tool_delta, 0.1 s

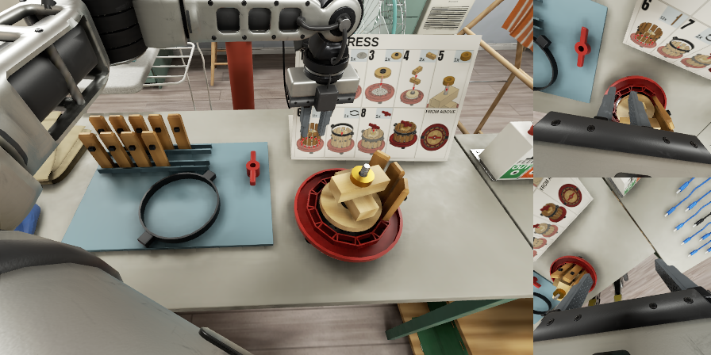R 472 224 276, 0 100 0, 90 0 -43, 110. L 92 344 395, 0 100 1, 99 0 11, 24. Base. Head 26 52. Camera 525, 0 78 62, 100 0 0

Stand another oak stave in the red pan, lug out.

L525447504501499534500 B500500500
